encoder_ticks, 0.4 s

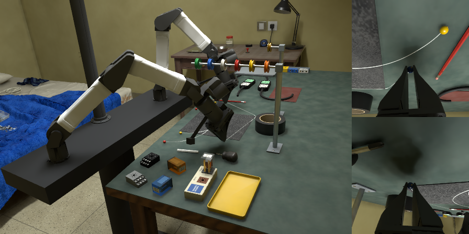R joints 41 53 68 23 77 -20, 483 102 27, 29 55 -78, -90 43 -4, 11. L joints -26 7 132 19 88 -6, 343 436 37, 37 14 -92, -34 94 1, 10. Camera 919 -815 576, -52 75 -40, 84 54 -8
2518,2646,2824,2305,2929,1822,11,1753,2126,3545,2260,3050,1981,10

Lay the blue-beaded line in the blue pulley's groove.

2515,2408,3053,2194,2920,1803,8,1721,1987,3554,2304,2943,1853,7
